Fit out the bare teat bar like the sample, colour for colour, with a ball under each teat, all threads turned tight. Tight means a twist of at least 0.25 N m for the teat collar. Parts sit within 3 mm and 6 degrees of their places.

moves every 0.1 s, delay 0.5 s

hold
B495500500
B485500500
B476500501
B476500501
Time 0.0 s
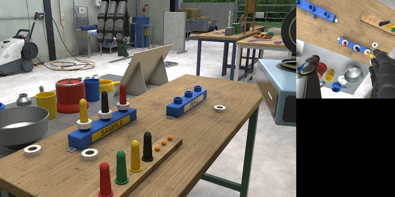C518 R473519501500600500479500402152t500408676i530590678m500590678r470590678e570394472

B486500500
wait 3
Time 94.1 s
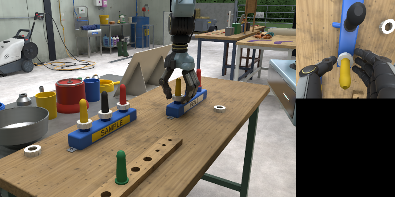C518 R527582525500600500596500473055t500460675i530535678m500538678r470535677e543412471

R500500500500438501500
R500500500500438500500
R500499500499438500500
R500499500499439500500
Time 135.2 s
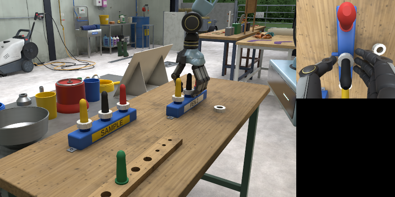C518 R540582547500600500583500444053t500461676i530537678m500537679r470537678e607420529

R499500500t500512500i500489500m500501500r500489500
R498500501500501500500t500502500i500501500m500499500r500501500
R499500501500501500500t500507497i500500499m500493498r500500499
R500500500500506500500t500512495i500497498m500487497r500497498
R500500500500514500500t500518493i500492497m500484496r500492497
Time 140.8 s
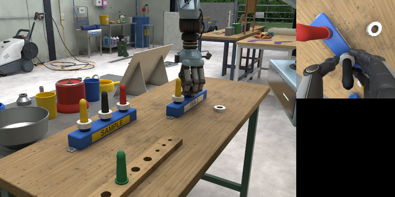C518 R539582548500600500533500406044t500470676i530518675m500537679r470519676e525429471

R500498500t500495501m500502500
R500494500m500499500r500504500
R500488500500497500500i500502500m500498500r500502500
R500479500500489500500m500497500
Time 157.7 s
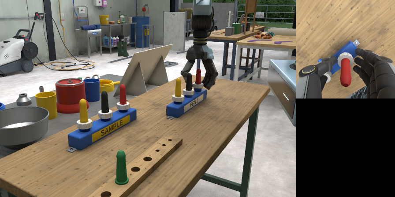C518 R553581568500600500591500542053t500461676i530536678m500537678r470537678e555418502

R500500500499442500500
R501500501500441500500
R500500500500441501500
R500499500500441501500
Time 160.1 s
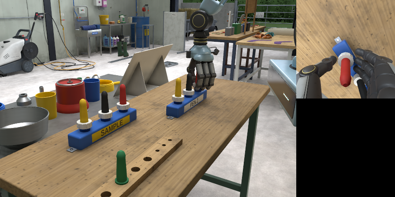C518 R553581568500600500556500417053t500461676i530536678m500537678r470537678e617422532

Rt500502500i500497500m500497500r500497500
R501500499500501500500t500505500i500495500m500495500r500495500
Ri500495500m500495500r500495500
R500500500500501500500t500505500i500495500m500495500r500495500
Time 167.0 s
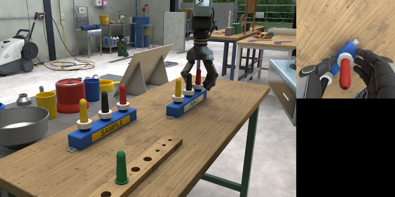C518 R553582568500600500594500535053t500460676i530537678m500537678r470537678e551420501

R500501500499442501500
R501500500500442501500
R501499500500442501500
R500500499500441500500
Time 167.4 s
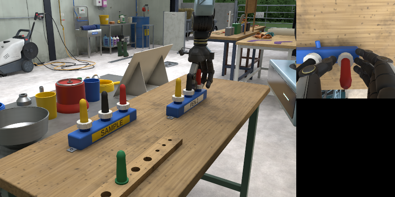C518 R553582568500600500541500591053t500460676i530537678m500537678r470537678e561417506

R500500500500441500500
R500500500500441500500
R500500500499442500500
R500500500499442500500
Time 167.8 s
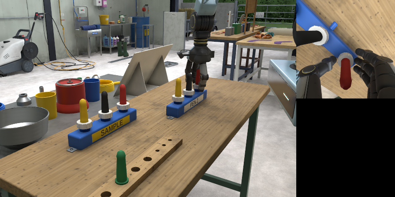C518 R553582568500600500460500592053t500460676i530537678m500537678r470537678e572415511

R500500501500441501500
R500500500500441501500
R501500499500441500500
R500500500500442500500
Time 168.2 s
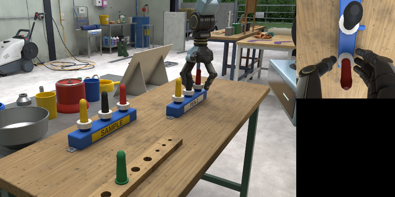C518 R553582568500600500405500532053t500460676i530537678m500537678r470537678e582414516

R500500500500443500500
R500500500500444501500
R500500500500444501500
R500500500500444500500
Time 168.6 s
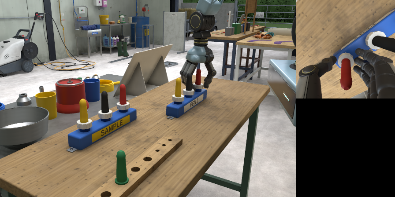C518 R553582568500600500413500450053t500460676i530537678m500537678r470537678e593415521

R500500500500444500500
R500500500500445500500
R501500500500450501500
R500499500500458501500
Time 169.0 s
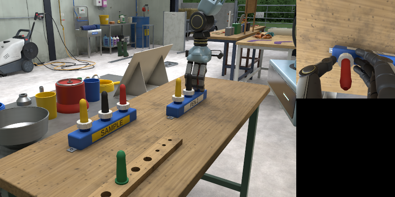C518 R553582568500600500476500403053t500460676i530537678m500537678r470537678e604418527

R500500499500469500500
R500500500500484500500
hold
hold
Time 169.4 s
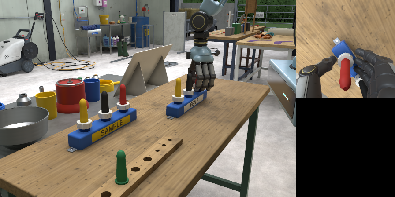C518 R554582569500600500550500414053t500460676i530537678m500537678r470537678e614422532

hold
R499500500t500503500i500497500m500498500r500498500
R498500500500501500500t500506500i500494500m500494500r500494500
R498500501t500509500i500491500m500491500r500491500
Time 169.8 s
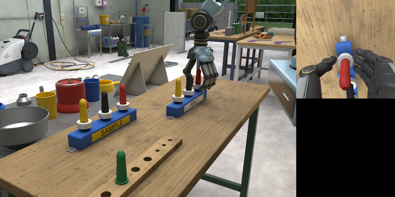C518 R554582569500600500573500431053t500460676i530537678m500537678r470537678e619424533

R499500501500501500500t500511500i500489500m500489500r500489500
R499500501t500512500i500489500m500501500r500489500
R499500501500502500500t500502499i500501500m500497499r500501500
R499501501500510500500t500508497i500500499m500492498r500500499
R501501500500519500500t500514494i500497498m500485497r500498498
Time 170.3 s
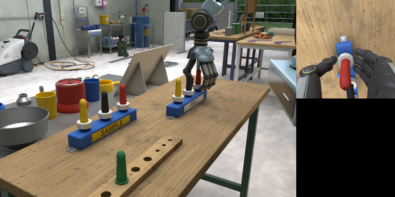C518 R553582569500600500572500431047t500464676i530533678m500534678r470534678e618424534

R501500500500534500500t500516494i500494498m500485497r500494498
R501500500500545500500t500518494i500492498m500483496r500492498
R502500500500553500500m500482496
R502500499500555499500
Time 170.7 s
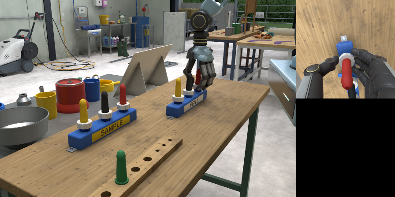C518 R553582569500600500570500429042t500470676i530526678m500535679r470526678e617424533

R502500499500555499500m500481496
R502500499500555499500i500499500
R502500498500556500500
R501500498501558500500t500518494i500499500m500479495r500498500
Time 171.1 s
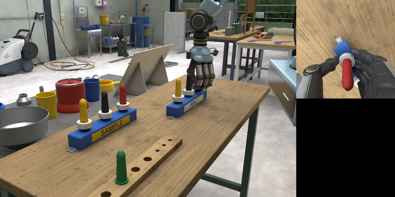C518 R553583569500600500526500404039t500472675i530520676m500535678r470520676e610420530

R501500498501558499500
R500500498500558499500
R500500498500558499500
R500500498500558499500
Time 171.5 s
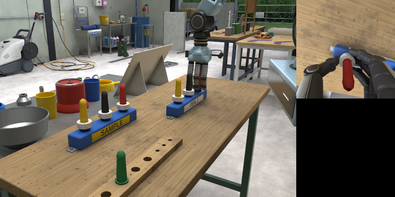C518 R554583569500600499450499413039t500472675i530517675m500535679r470518675e599417525

R499500498500558499500
R499500498500558499500
R498500499500558499500
R498500499500558499500
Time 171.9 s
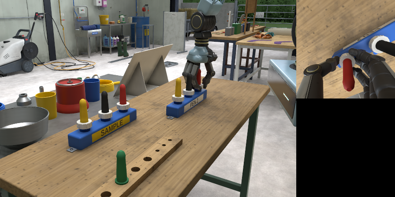C518 R554583569499600500403499478039t500473675i530517675m500535679r470517675e589415519

R498500500500558499500
R498500500500558499500
R499500501500559499500
R499500501500559499500
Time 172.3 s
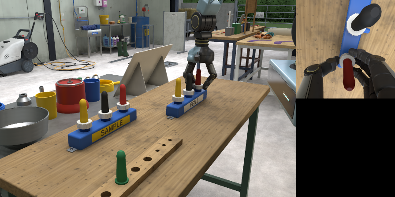C518 R554583568499600500418500557039t500473675i530517675m500535679r470517675e578414514

R499500501500558500500
R500500502500556500500
R500500502500555500500
R500500502499555499500
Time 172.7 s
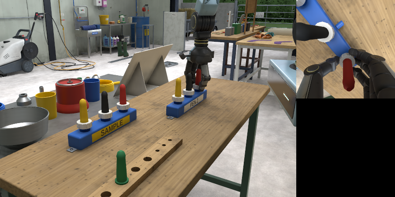C518 R553583567500600500486500599039t500473675i530517675m500535679r470517675e567415508

R501500502499555500500e475510490
R501500502500554500500
R502500502500554500500
R502500502500553499500
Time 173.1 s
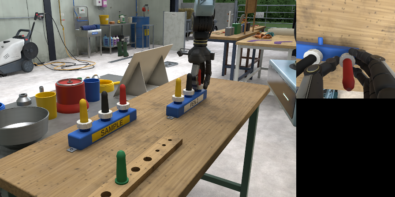C518 R552583568499600501562500578039t500472675i530517675m500535679r470517675e556418503

R502500501500553499500
R503500501500552500500
R503500500500551500500
R503501500500547500500
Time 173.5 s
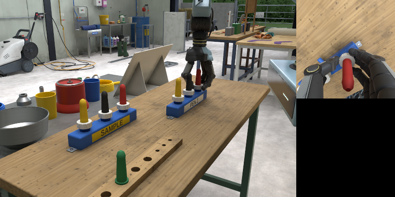C518 R552583568500600500599500513039t500472675i530517675m500535679r470517675e546422498

R503501500500543500500
R503501499500537500500
R503501499499532500500i500499500m500477494
R501501499499526500500
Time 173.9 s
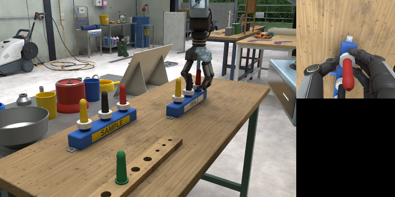C518 R552583569500600500582500443040t500472675i530517675m500535679r470517675e536428493

R503501499500520500500
R502501499500512500500
hold
hold
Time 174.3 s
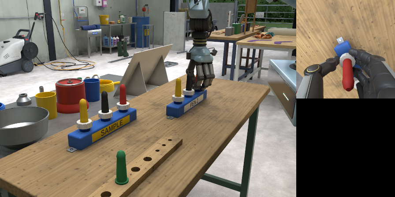C518 R552582570500600501540501408039t500473675i530516675m500535679r470518676e529433490

R501500498t500513496i500501500m500483496
Rt500504499i500501500m500494499r500499500
Rt500499500m500501500r500501500
hold
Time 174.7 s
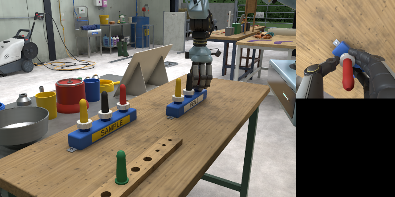C518 R552583570500600500518500402039t500473675i530515675m500536679r470518676e527435490

R501500499i500501500m500501500r500502500
Rt500500499i500502500m500501500r500502500
Rt500498499i500504500m500503500r500504500
Rt500493500i500511501m500506499r500510501
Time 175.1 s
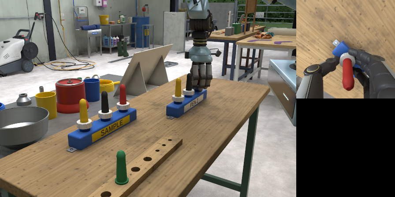C518 R552582570500600500518500402042t500471676i530516675m500536679r470518676e527435489

Rt500489500i500518502m500507499r500516502
Rt500487500i500520502m500509499r500518502
Rt500487500i500518502m500510499r500517501
R500498500t500488501i500516502m500511500r500514501
R500493500t500488501i500514501m500511500r500513501
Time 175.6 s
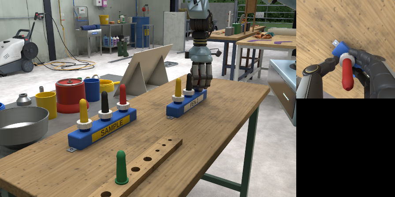C518 R552582569500600500517500401047t500469675i530518675m500539679r470521676e527435489

R500488500500498500500t500488500i500513500m500511500r500512500
R500480500500493500500m500507500r500509500
R500473500500488500500t500495500m500503500
R500468500500484500500m500499500
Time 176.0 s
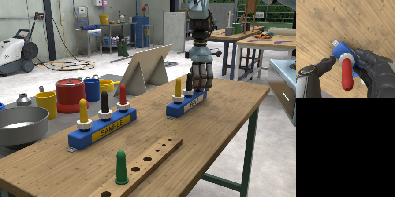C518 R553582569500600500517500401070t500456675i530540678m500549678r470541678e527435489

R500467500500481500500m500498500
R500467500500480500500m500497500
R501466500500480500500m500497500
R502467496500480500500m500497500
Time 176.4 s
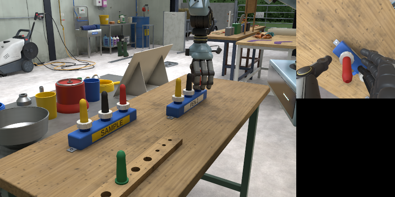C518 R553576569500600500523500403093t500444676i530554678m500560678r470554678e530430486

R504469490500480500500
R507473483499480499500m500498500
R510477479499480499500
R510482478500483500500
